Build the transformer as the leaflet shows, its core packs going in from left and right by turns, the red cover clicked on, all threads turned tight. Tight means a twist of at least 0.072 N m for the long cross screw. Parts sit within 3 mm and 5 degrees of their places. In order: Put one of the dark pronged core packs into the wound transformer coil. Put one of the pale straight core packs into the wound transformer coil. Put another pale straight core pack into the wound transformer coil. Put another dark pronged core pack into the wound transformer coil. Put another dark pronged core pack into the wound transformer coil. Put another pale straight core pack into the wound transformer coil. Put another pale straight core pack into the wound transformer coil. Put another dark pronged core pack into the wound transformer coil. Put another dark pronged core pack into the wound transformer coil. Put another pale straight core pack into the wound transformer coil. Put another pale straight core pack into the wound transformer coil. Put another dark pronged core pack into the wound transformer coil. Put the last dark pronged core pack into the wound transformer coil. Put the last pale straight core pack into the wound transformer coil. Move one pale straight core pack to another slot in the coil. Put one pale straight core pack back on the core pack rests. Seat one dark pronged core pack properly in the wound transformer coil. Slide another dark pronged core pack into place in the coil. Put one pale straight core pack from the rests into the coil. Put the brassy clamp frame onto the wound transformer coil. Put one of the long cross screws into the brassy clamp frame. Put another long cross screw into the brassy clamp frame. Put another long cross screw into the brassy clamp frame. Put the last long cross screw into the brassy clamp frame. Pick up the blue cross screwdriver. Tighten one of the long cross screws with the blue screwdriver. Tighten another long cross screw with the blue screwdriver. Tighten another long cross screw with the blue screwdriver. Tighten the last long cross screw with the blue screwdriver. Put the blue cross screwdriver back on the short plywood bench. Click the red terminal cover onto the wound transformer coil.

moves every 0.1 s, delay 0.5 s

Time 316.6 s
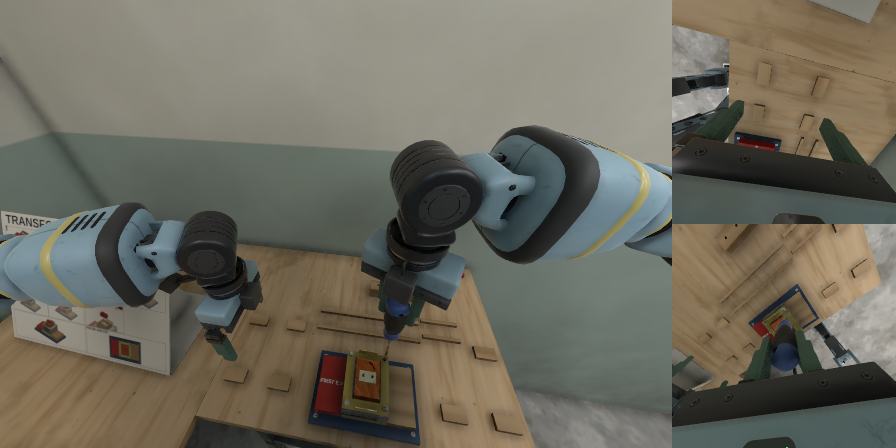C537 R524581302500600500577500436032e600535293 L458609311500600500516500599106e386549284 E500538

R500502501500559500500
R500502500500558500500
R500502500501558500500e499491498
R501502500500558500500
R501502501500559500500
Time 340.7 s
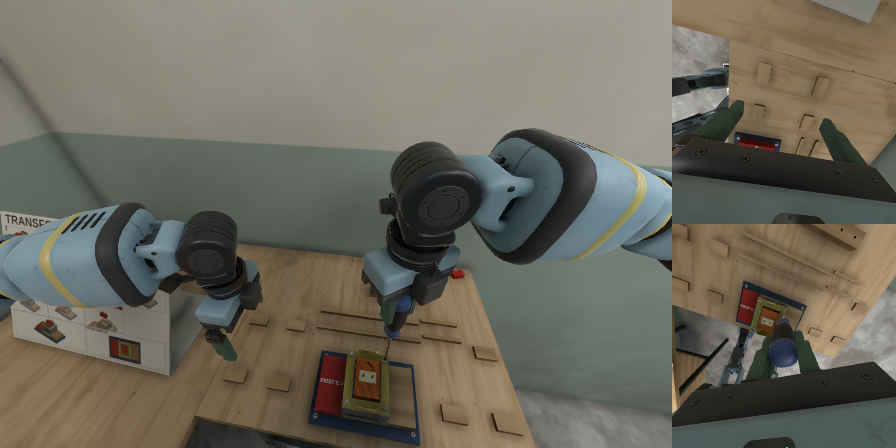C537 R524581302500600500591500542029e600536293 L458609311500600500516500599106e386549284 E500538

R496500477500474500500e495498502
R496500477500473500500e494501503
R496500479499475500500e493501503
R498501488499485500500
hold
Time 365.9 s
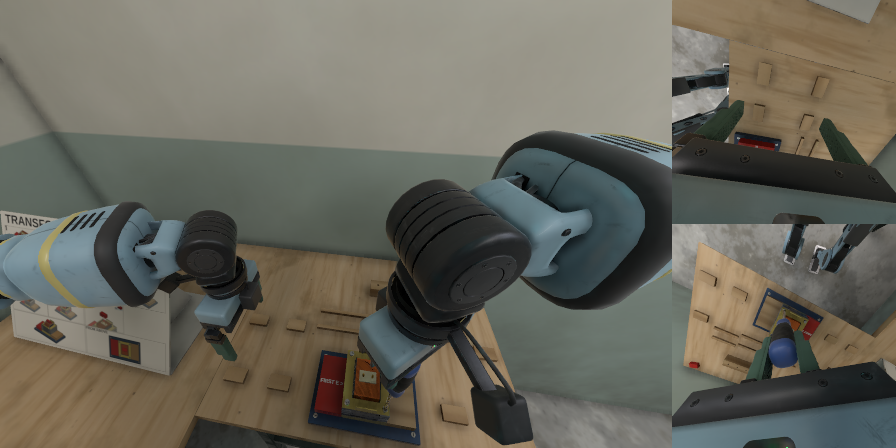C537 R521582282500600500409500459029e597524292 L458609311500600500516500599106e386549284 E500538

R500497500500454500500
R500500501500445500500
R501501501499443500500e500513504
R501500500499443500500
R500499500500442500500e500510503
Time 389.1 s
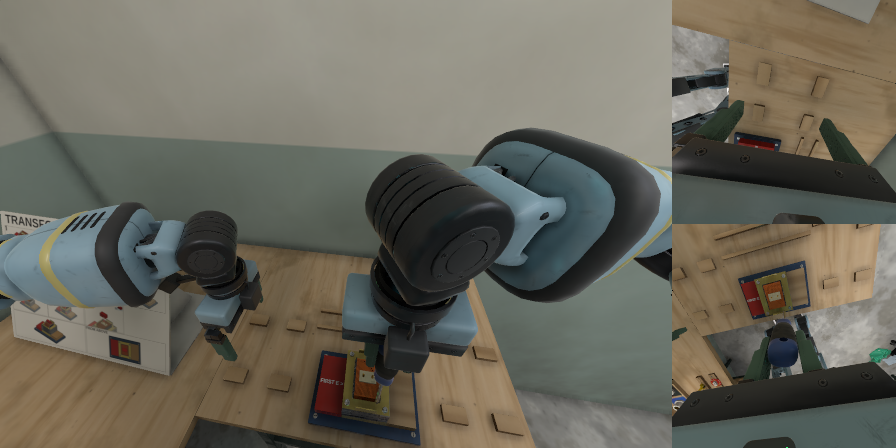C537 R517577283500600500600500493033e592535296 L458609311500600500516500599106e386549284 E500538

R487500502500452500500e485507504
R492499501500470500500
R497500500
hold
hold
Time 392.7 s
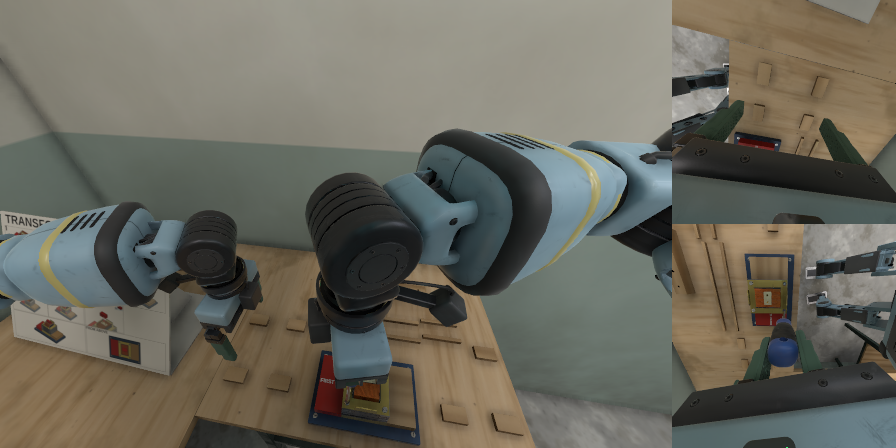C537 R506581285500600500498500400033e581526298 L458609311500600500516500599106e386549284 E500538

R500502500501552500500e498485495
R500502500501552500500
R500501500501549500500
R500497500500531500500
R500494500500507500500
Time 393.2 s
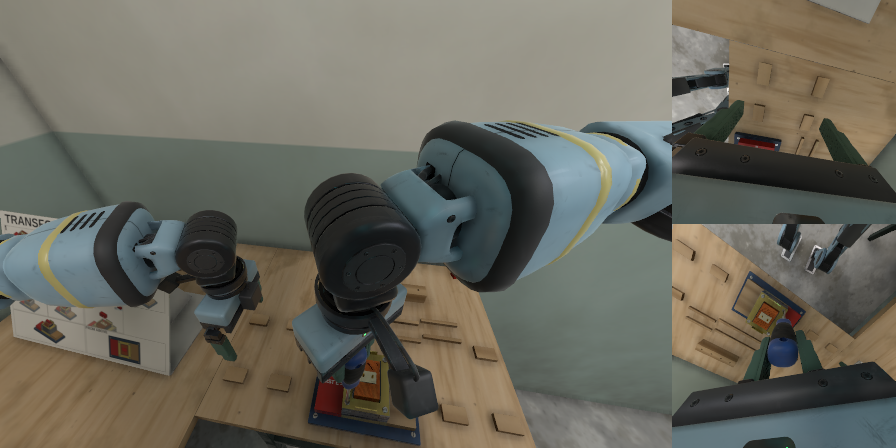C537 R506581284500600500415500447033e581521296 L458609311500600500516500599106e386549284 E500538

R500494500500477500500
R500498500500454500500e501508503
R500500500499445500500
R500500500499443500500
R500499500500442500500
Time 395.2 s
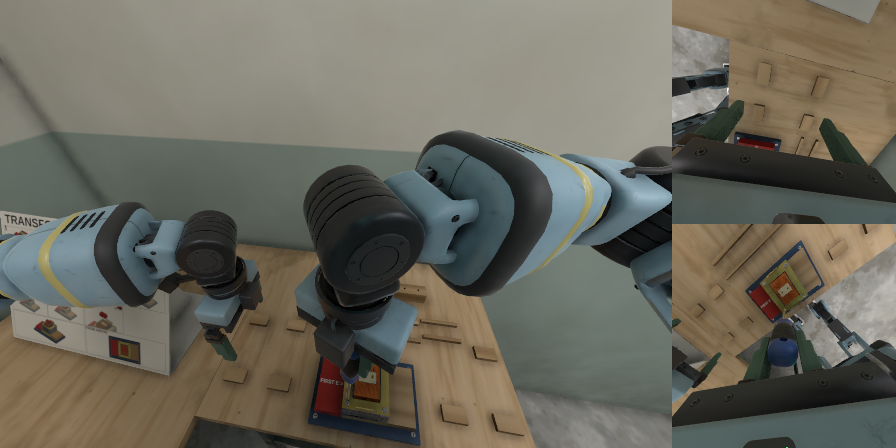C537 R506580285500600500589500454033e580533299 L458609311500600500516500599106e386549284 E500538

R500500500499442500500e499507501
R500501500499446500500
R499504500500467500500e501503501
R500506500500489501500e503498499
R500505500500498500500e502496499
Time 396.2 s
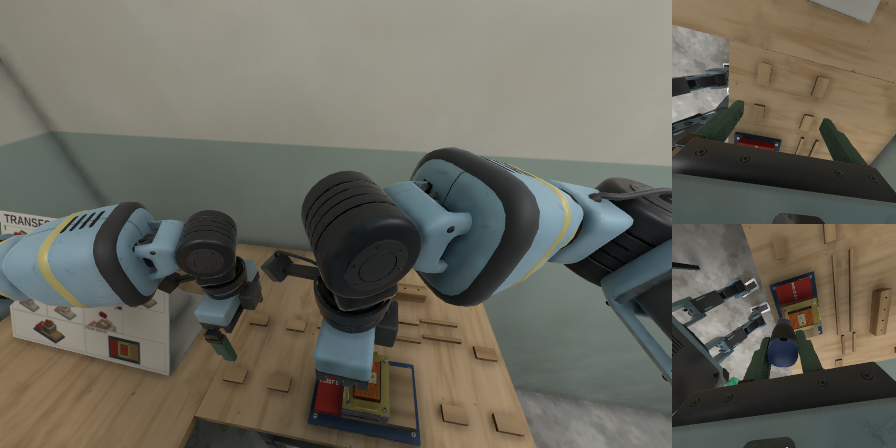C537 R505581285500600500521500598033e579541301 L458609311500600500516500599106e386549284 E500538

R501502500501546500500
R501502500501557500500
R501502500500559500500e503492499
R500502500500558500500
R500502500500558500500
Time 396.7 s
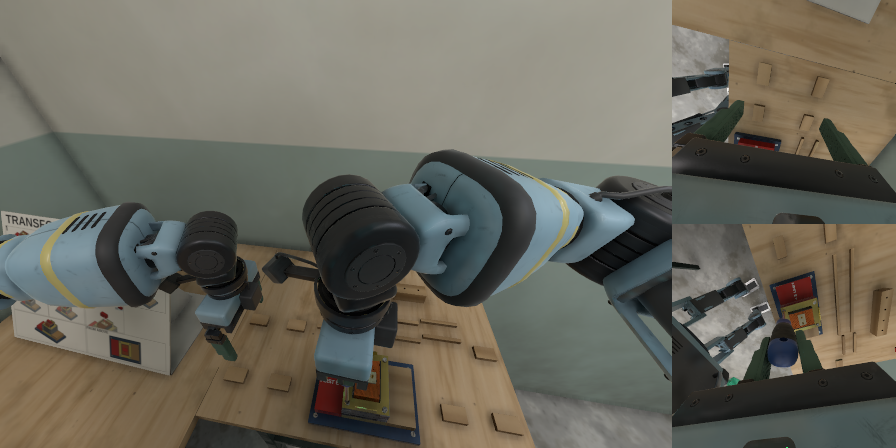C537 R505582285500600500523500597033e579540301 L458609311500600500516500599106e386549284 E500538

R500502500501558500500e501492499
R500502500501559500500
R500502499501559500500e502488498
R500502500500559500500
R500503500500560500500
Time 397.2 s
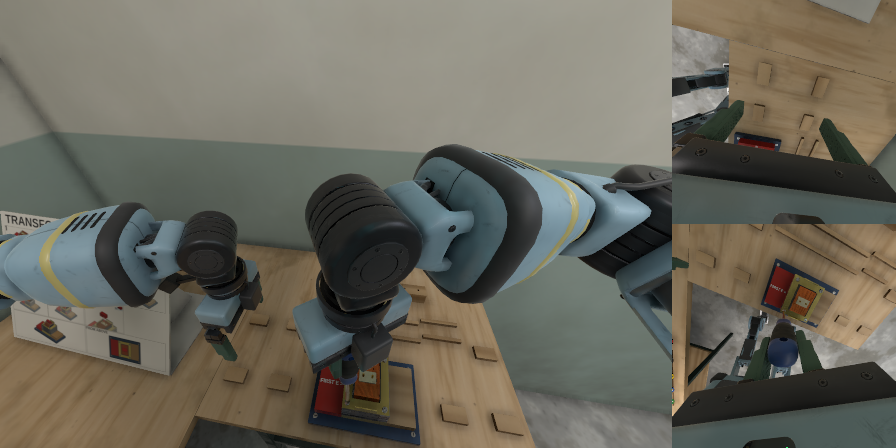C537 R506582285500600500594500535033e580537300 L458609311500600500516500599106e386549284 E500538

R500503499501559500500
R500503499501558500500e501490498
R500503500500558500500
R500503500500559501500e501487496
R500503500501560500500
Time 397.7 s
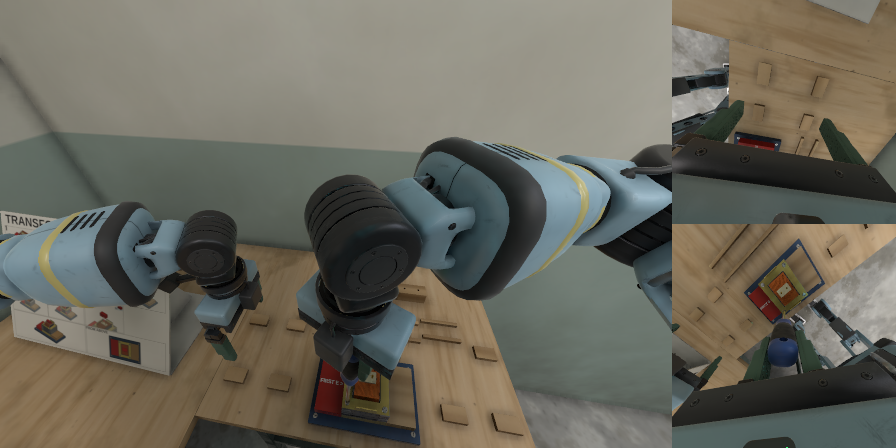C537 R506582285500600500575500433033e581531299 L458609311500600500516500599106e386549284 E500538

R500503500501559500500
R500503500501559500500
R500503500501558500500e499488497
R500503500501559500500
R500503500501559500500e499485495
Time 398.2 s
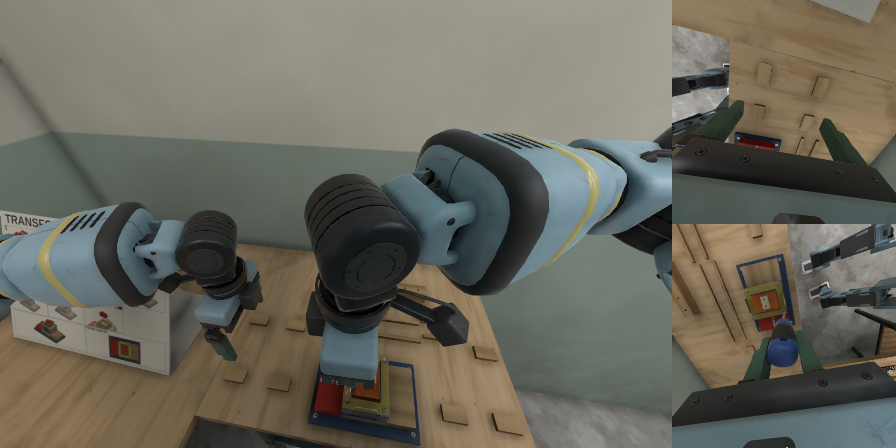C537 R506582285500600500475500403033e581525298 L458609311500600500516500599106e386549284 E500538

R500502500501554500500
R500499500500535500500
R500495500500509500500
R500495500500478500500
R500497500500454500500e501508503
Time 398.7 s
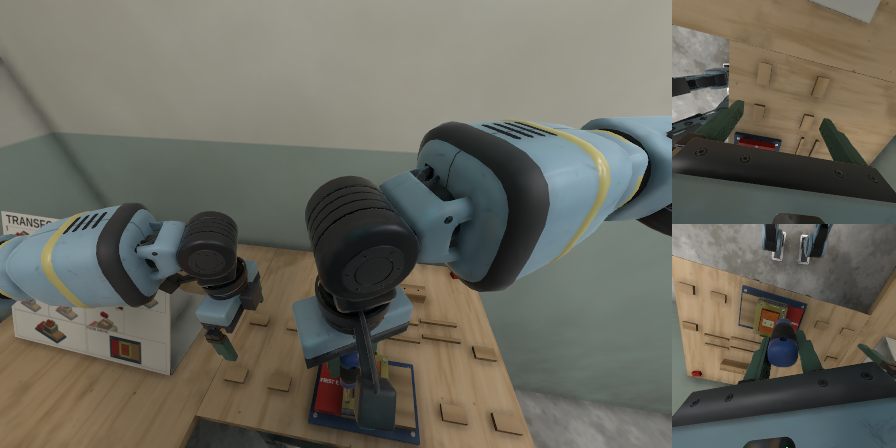C537 R505582285500600500402500478033e581519296 L458610311500600500516500599106e386550284 E500538

R501500500500444500500
R501500500499443500500
R500500500499443500500
R500500501500443500500e500510503
R500500500500443500500
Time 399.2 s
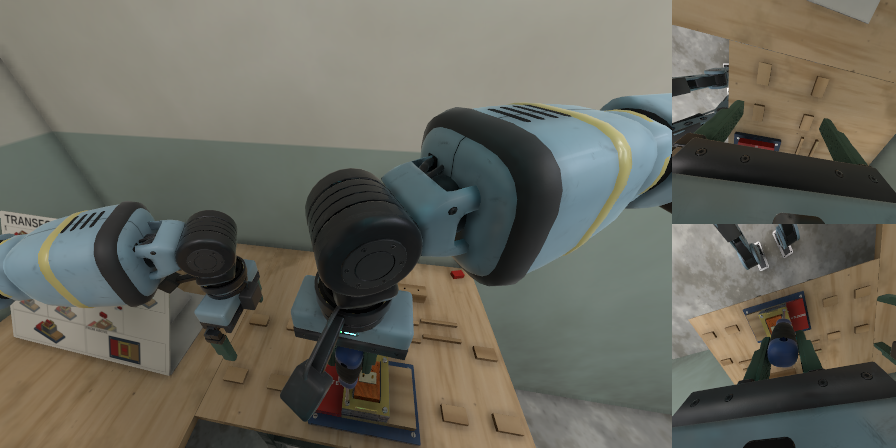C537 R505580284500600500401500514033e581515295 L458609311500600500516500599106e386549284 E500538

R500499500499443500500
R500500500499442500500
R500500500500442500500e499512503
R500500500500442500500
R500500500500442500500e499509502
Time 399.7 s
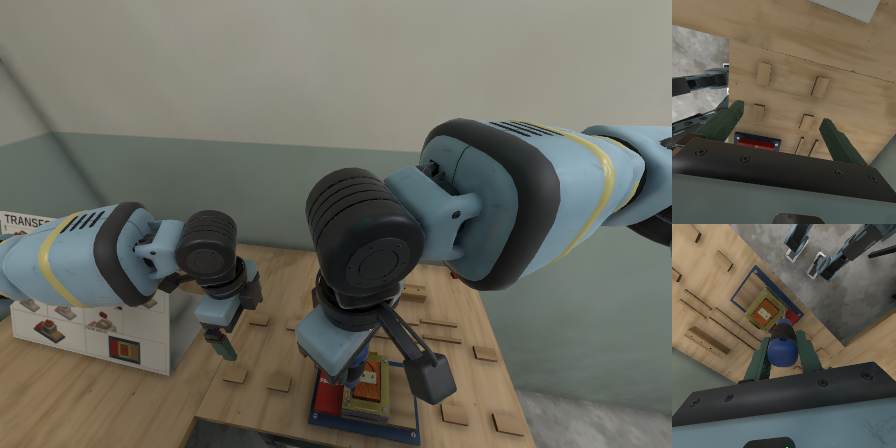C537 R506580284500600500441500420033e581523297 L458609311500600500516500599106e386549284 E500538

R500500501500442500500
R500500500500442500500
R499500500499442500500e499510502
R499500500499442500500
R499500500500442500500
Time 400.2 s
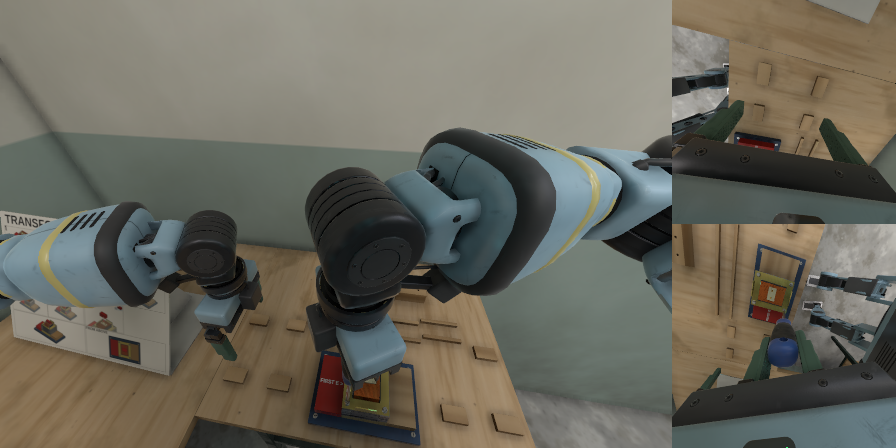C537 R506580284500600500543500410033e581530299 L458609311500600500516500599106e386549284 E500538

R500500500500442500500e498508501
R500500500500442500500
R500500500499443500500
R500500500499442500500e498508501
R500500500500446500500
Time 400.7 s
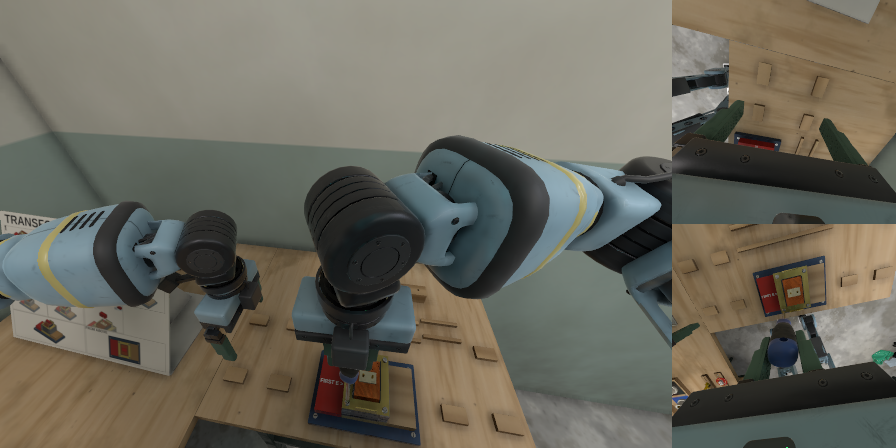C537 R506580285500600500600500497033e580535300 L458609311500600500516500599106e386549284 E500538

R500504500500466500500
R499507500500488500500
R500505500
R500502500
hold
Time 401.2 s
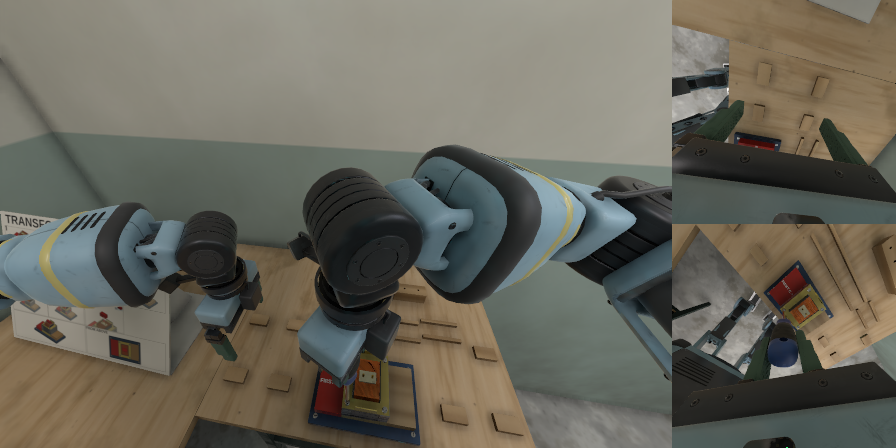C537 R506580285500600500549500587033e579540301 L458609311500600500516500599106e386549284 E500538

hold
R500502500500524500500e503490499
R500502500500549500500e505479498
R501502500500558500500e505480497
R501502500501558500500
R500502500501558500500
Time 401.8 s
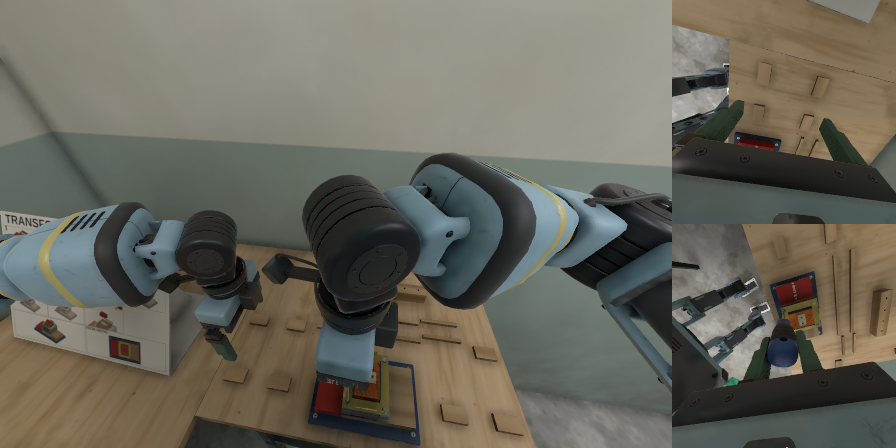C537 R505582285500600500521500598033e579543301 L458609311500600500516500599106e386549284 E500538

R500502500500559500500e502492499
R500502500500558500500
R500502500500558500500e502489498
R500503500501558500500
R500503499501559500500
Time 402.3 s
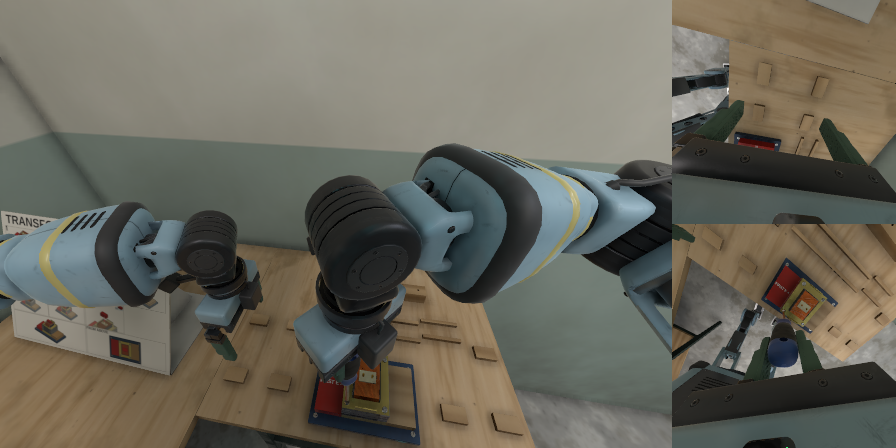C537 R506582285500600500584500555033e580535300 L458609312500600500516500599106e386549284 E500538

R500503500501556500500
R500503500500554500500
R500503500500555500500
R500503500501557500500
R500503500501558500500
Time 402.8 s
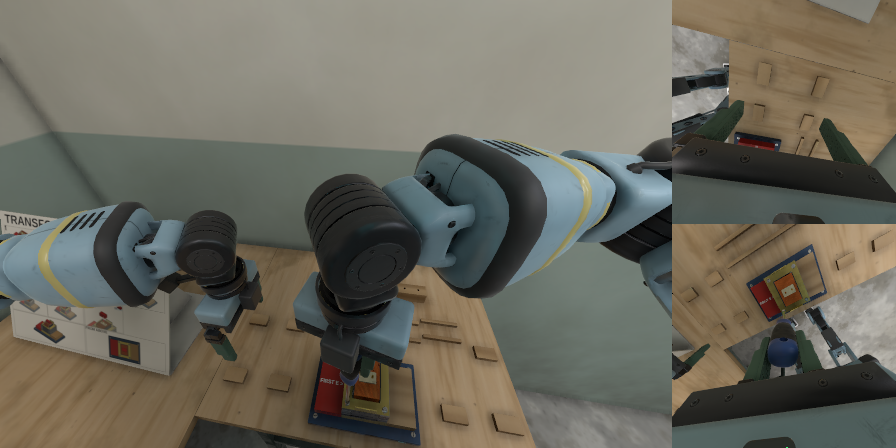C537 R506582285500600500587500451033e581529299 L458609311500600500516500599106e386549284 E500538

R500503500501559500500
R500503500501559501500e501487496
R500503500501558500500
R500503500501558500500
R500503500501559500500
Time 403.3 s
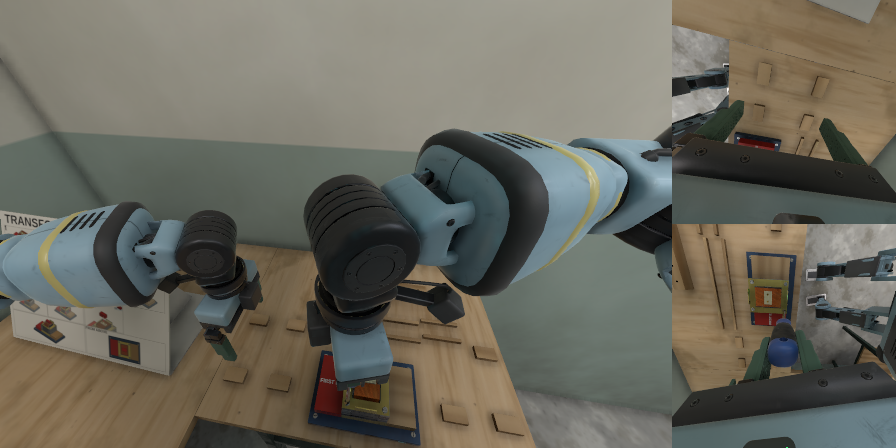C537 R506582284501600500501500400033e581525298 L458609311500600500516500599106e386549284 E500538

R500503501501558500500e500485495
R500502501501557500500
R500499501501539500500
R500496500
R500495500500484500500
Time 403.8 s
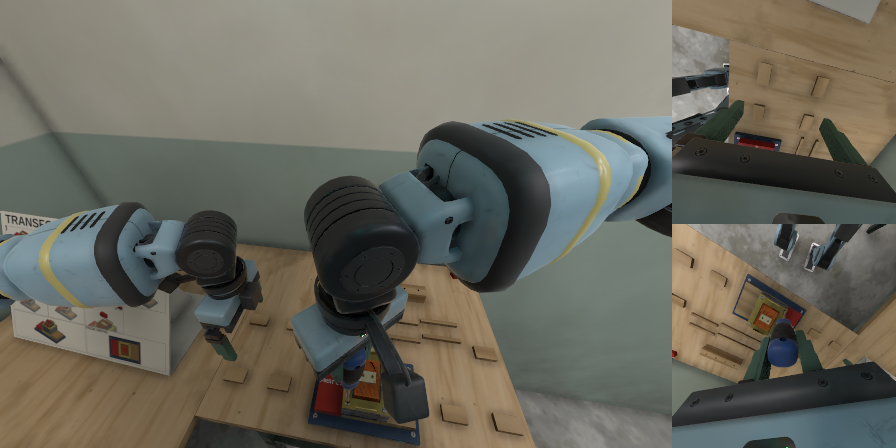C537 R505582284500600500412500453033e581519296 L458609311500600500516500599106e386549284 E500538

R501496500500458500500
R501499500499445500500e502511504
R500500500499443500500
R500500500500442500500
R500500500500443500500
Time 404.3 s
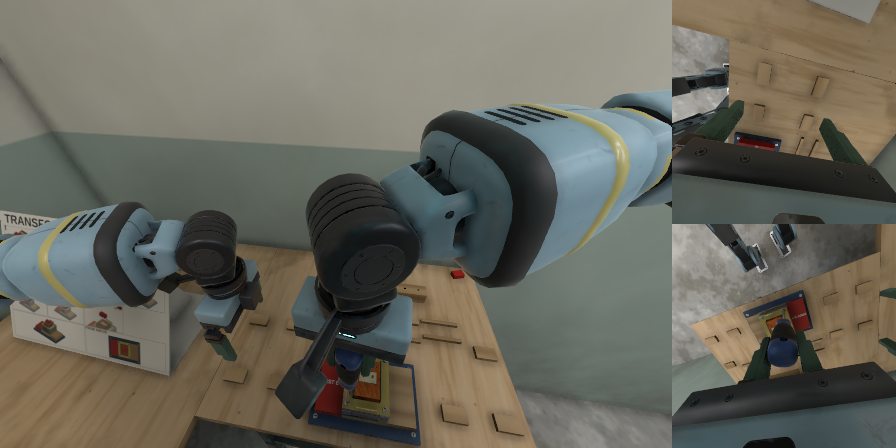C537 R505581284500600500404500528033e580513294 L458609311500600500516500599106e386549284 E500538

R500500500499442500500e500513504
R500500500499442500500
R500500500500444500500
R500500500500446500500e501507502
R500500500499446500500e500500500
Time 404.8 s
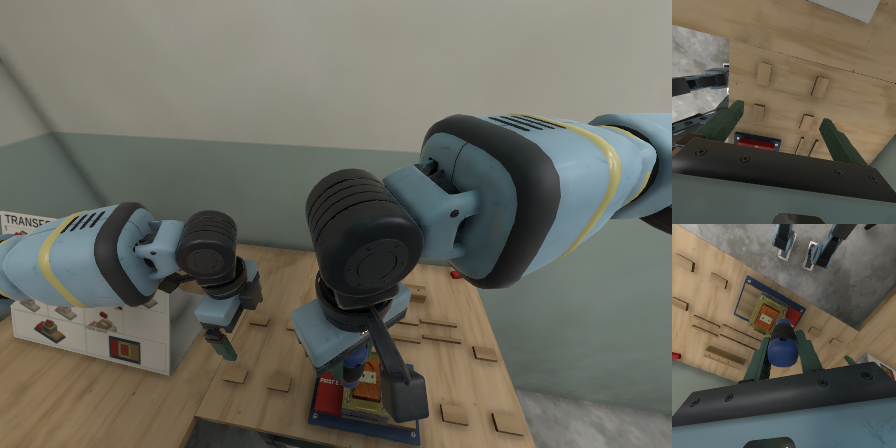C537 R506580284500600500422500438033e581520296 L458609311500600500516500599106e386549284 E500538

R500500501499444500500
R500500501500443500500
R500500500500443500500e498509502
R500500500500442500500
R499500500500442500500
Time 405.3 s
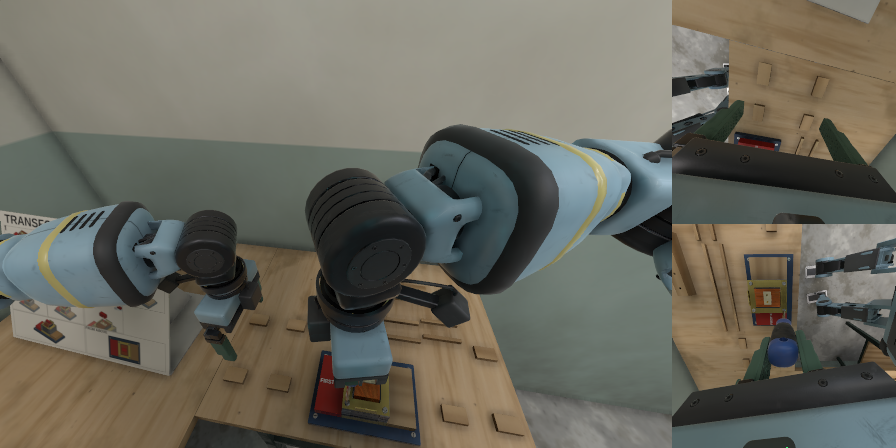C537 R506580284500600500516500401033e581527298 L458609311500600500516500599106e386549284 E500538

R500500500499442500500
R500500500499442500500e500510502
R499500500500443500500
R499500500500442500500
R500499500499442500500e499507501
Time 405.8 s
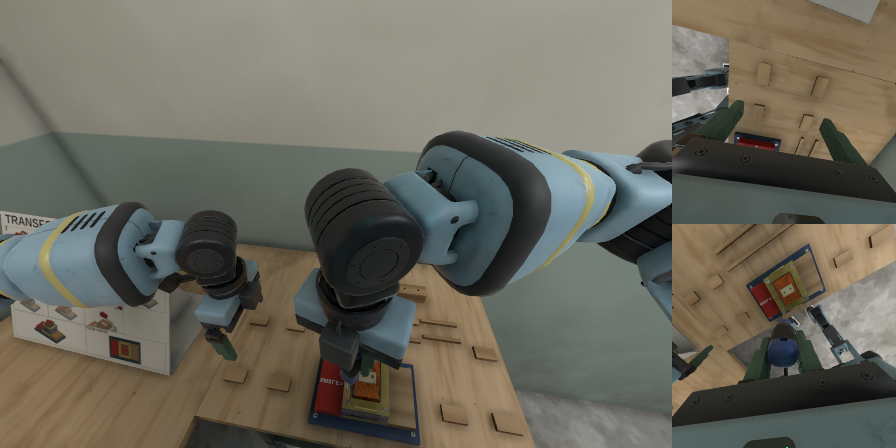C537 R506581285500600500594500467033e581531299 L458609311500600500516500599106e386549284 E500538

R500500500499443500500
R500502500500457500500
R500506499500480501500
R500506500
R500504500
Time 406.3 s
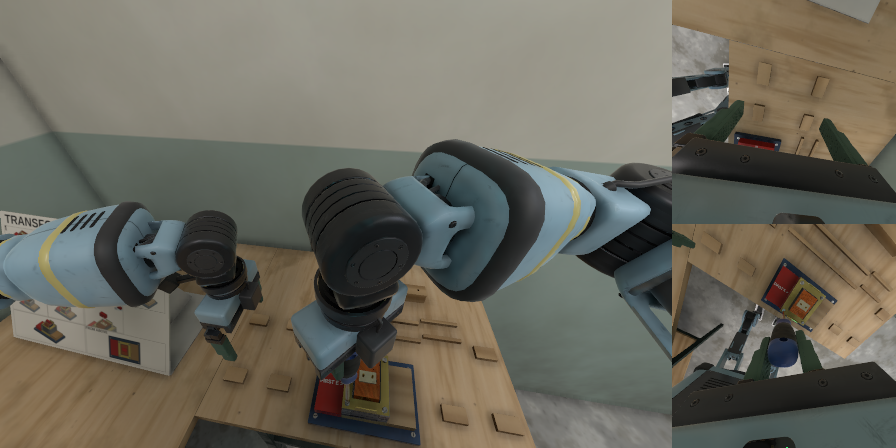C537 R505580285500600500573500569033e579537300 L458609311500600500516500599106e386549284 E500538

hold
hold
R500502500500524500500
R500502500500548500500e501492499
R500502500500557500500
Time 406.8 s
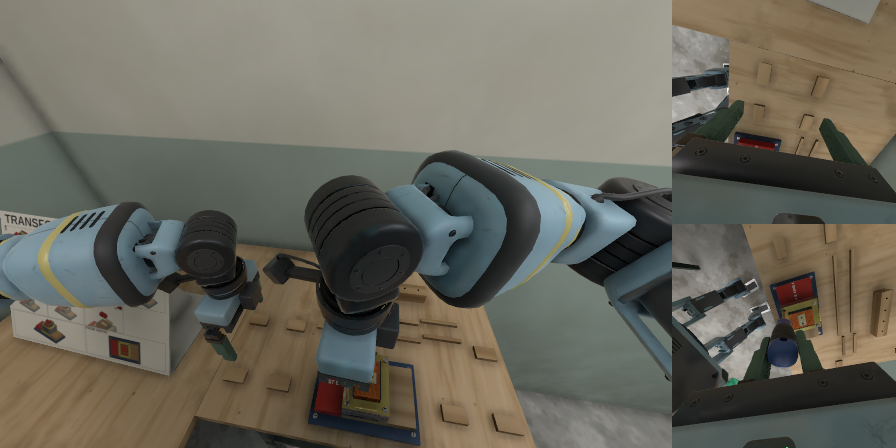C537 R506582285500600500521500598033e580541300 L458609311500600500516500599106e386549284 E500538

R500502500500559500500
R500502500500559500500
R500502500500559500500e502489498
R500502500500558500500
R500502499500559500500
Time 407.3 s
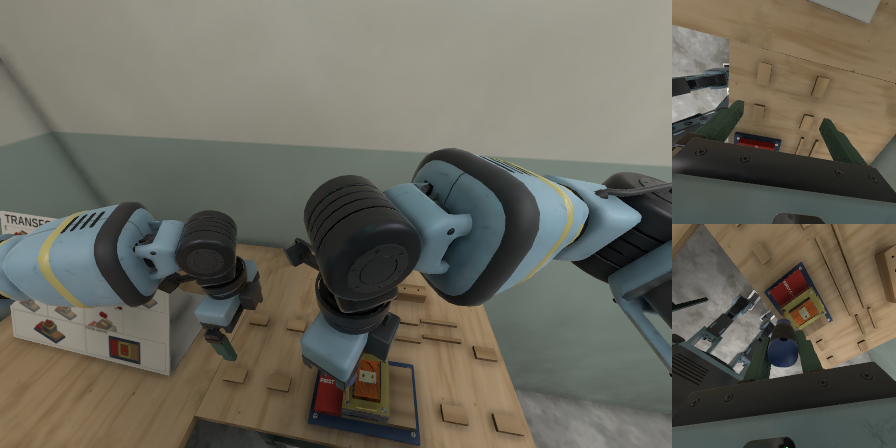C537 R505582285500600500562500579033e580539300 L458609311500600500516500599106e386549284 E500538

R500503499501559500500
R500503499500558500500e501490498
R500503500500558500500
R500503500500559500500
R500503499501558500500
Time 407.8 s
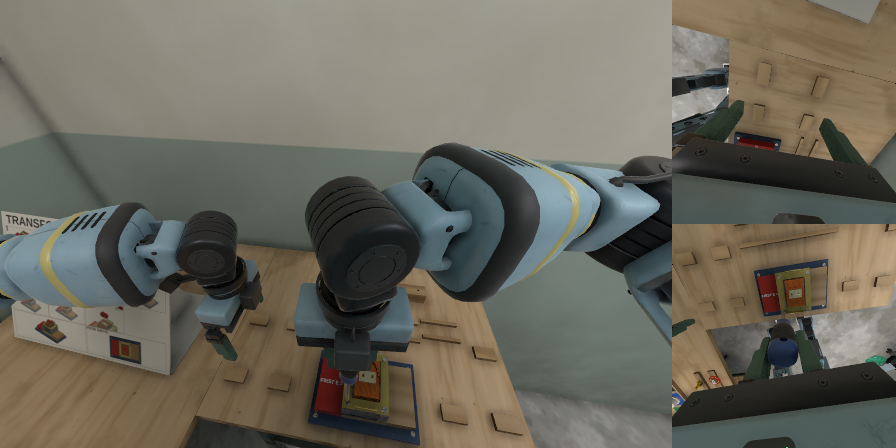C537 R506582285500600500598500481033e580535300 L458610311500600500516500599106e386549284 E500538

R500503499501559500500e501490498
R500503500501558500500
R500503500500559501500e501487496
R500503500501559501500
R500503500501559500500
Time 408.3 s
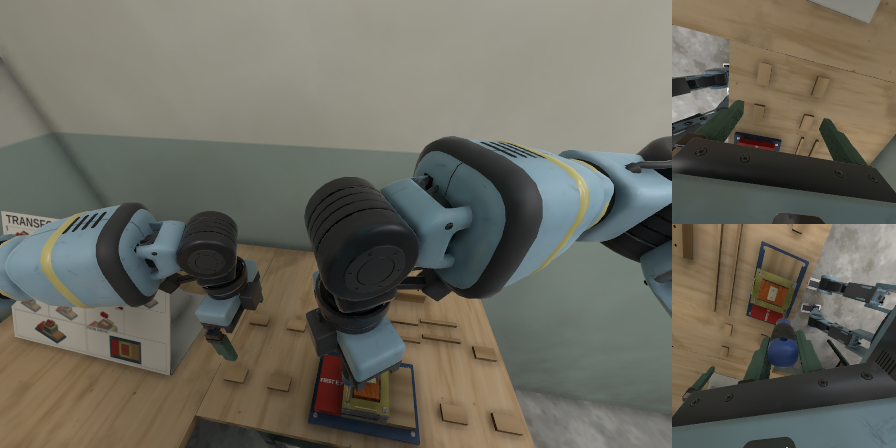C537 R506582285500600500529500404033e581530299 L458610311500600500516500599106e386549284 E500538

R499503500501559500500
R500503501501559500500e500488496
R500503501501558500500
R500502501501554500500e497486495
R500499501501535500500
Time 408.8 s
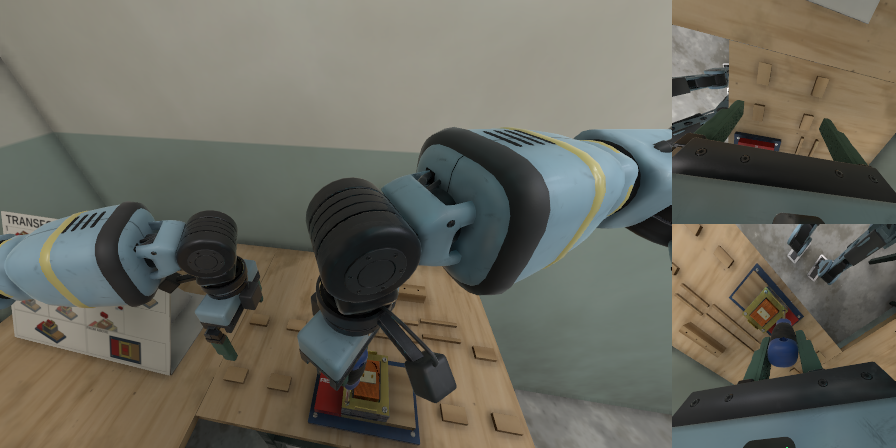C537 R506582284500600500429500430033e581523297 L458609311500600500516500599106e386549284 E500538

R500495500500509500500
R500494500500478500500
R501498500500454500500e500509503
R501500500500445500500
R500500500500443500500
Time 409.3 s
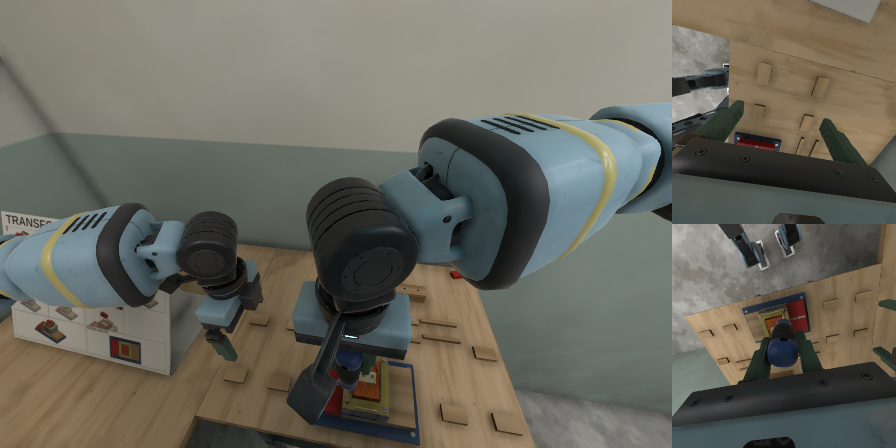C537 R505582284500600500403500524033e581516295 L458609311500600500516500599106e386549284 E500538

R500500500499442500500e500513504
R500500500499442500500
R500499500500442500500
R500500500500443500500e499511503
R500500501500442500500
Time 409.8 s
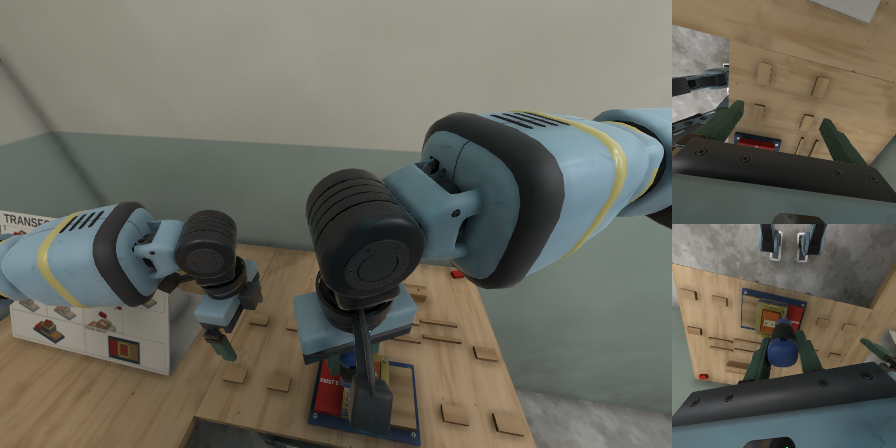C537 R506580284500600500407500463033e581518295 L458609311500600500516500599106e386549284 E500538

R500500500499442500500
R500501500499442499500
R500500501500442500500e499509502
R500500500500442500500
R500500500500443500500
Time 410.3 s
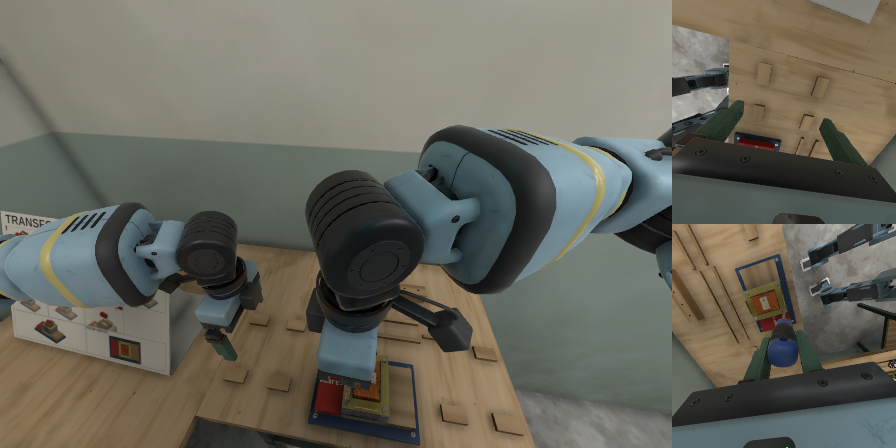C537 R506581285500600500490500401033e581526298 L458609311500600500516500599106e386549284 E500538

R499500500499443500500e499509502
R500500500499442500500
R500499500500442500500
R499500500500442500500
R499500500499442500500e498507501
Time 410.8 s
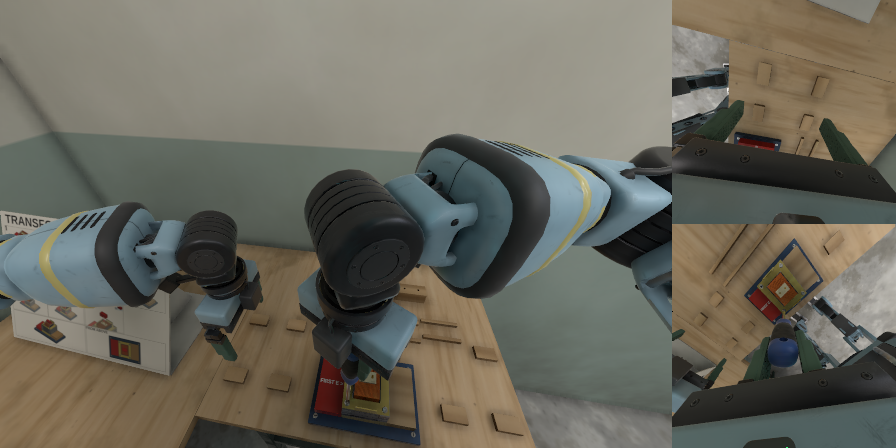C537 R506581285500600500584500445033e581532299 L458609311500600500516500599106e386549284 E500538

R500500500499442500500
R500499500499442500500
R500501500500446500500
R500504500500467500500
R500507500500488500500
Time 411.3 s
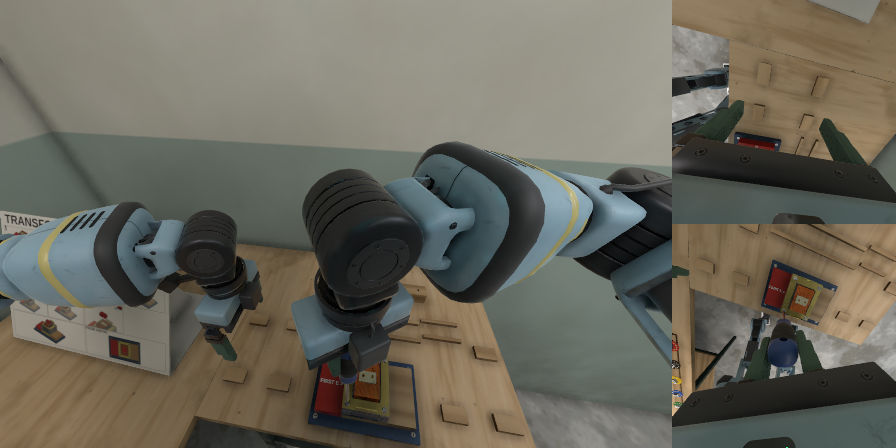C537 R505581285500600500587500549033e579538300 L458609311500600500516500599106e386549284 E500538

R500505500
R500502500500500500500
hold
hold
R500502500500525500500e503495500
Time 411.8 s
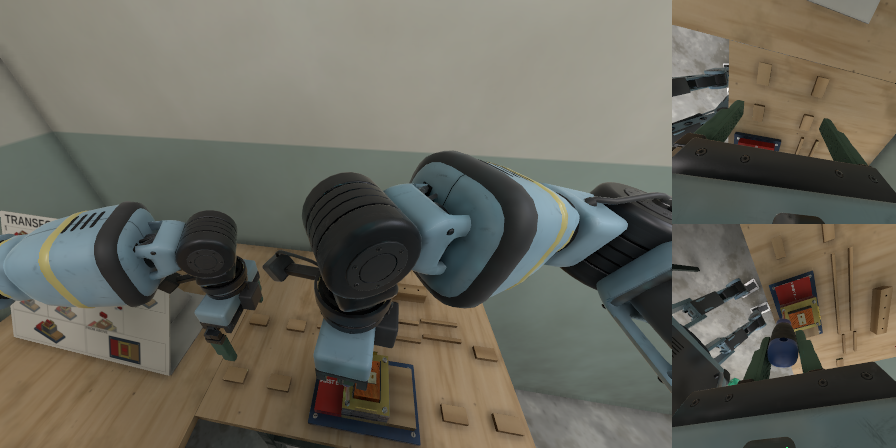C537 R505582285500600500521500598033e579543301 L458609311500600500516500599106e386549284 E500538

R500502500500549500500
R500502500500557500500
R501502500500559500500
R501502500500560500500e502490498
R500502500501559500500
R500502499501558500500
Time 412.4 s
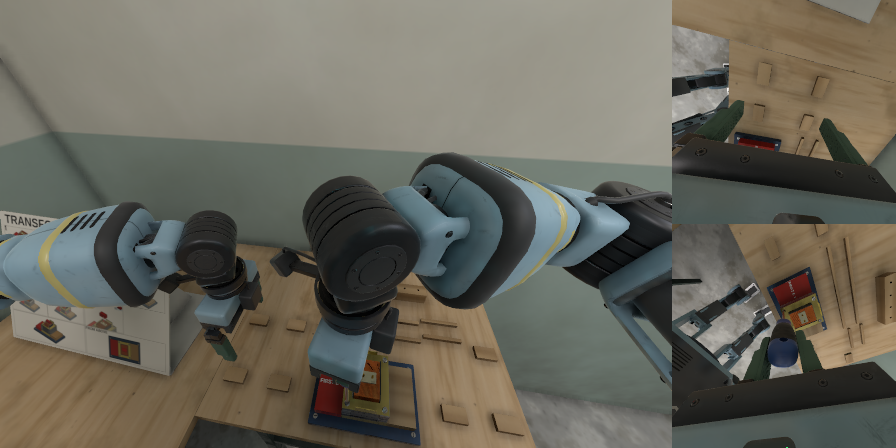C537 R505582285500600500544500590033e579542301 L458609311500600500516500599106e386549284 E500538

R500502500500558500500
R500502500500558500500e502492499
R500502500500559500500
R500502499501559500500
R500502499501559500500e502490498
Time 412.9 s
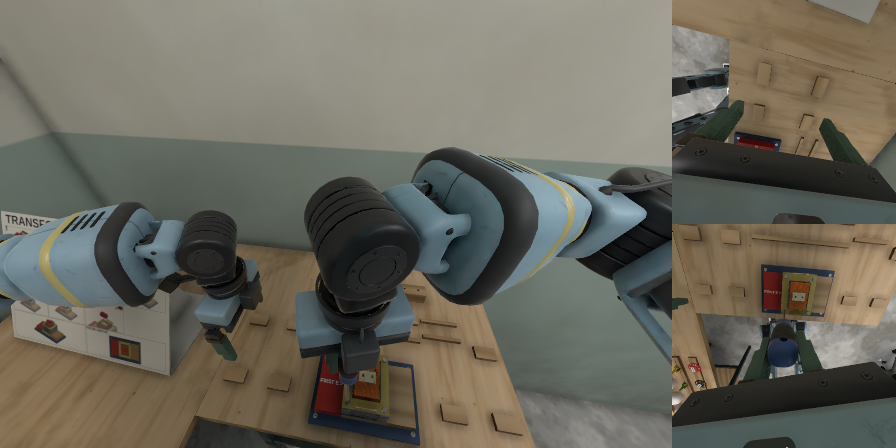C537 R506582285500600500600500503033e580538300 L458609311500600500516500599106e386549284 E500538

R500502500501559500500
R500502500500558500500
R500503500500558500500e502490498
R500503500501558500500
R500503500501558500500
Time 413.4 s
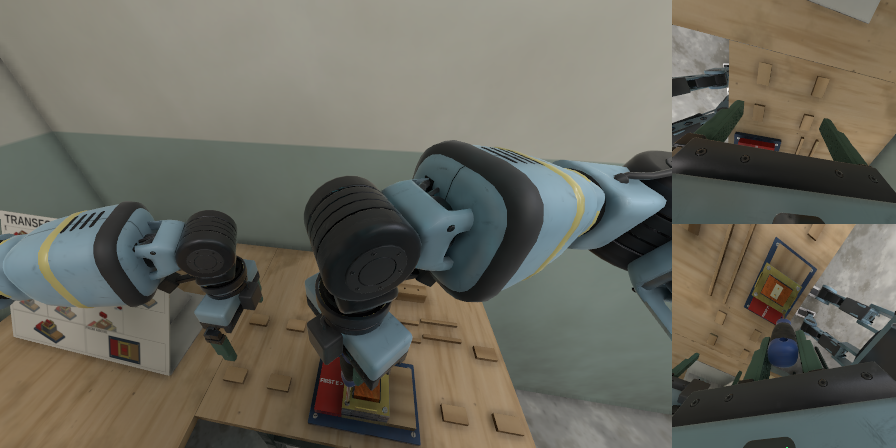C537 R506582284500600500549500413033e580533300 L458609311500600500516500599106e386549284 E500538

R500503500501558500500
R500503500501558500500e500488497
R500503500501558500500
R500503500501558500500
R500502501501555500500e499488497
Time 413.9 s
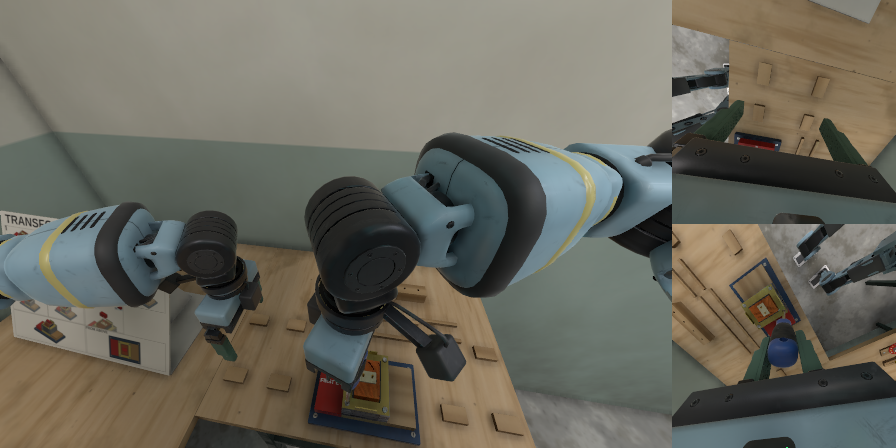C537 R506582284500600500445500417033e581527298 L458609311500600500516500599106e386549284 E500538

R500498501500534500500
R500495500500508500500
R500495500500478500500
R500497500500454500500e499506502
R501500500500445500500
